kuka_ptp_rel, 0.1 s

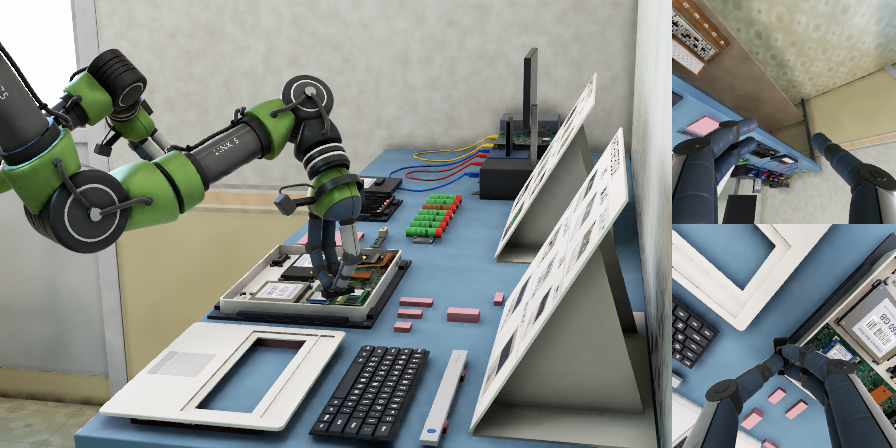R joints -20 22 88 -43 -107 -101, 581 -113 73, 0 -1 -100, -30 96 -1, 0, tips 0 -9 145, 12 7 147, -12 7 147. L joints 15 -14 134 -48 -91 -84, 415 419 137, 49 28 -83, -40 91 8, 59, tips 0 39 146, 12 -37 147, -12 -37 147. Torso joints 630. Base. Camera 222 -1399 503, 26 93 -26, 96 -28 -3

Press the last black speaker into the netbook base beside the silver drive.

R: PTP_REL {A1 -2.77, A2 -1.81, A3 2.61, A4 0.50, A5 1.35, A6 -2.83}
R: GRIP(0.3)
L: GRIP(59.5)
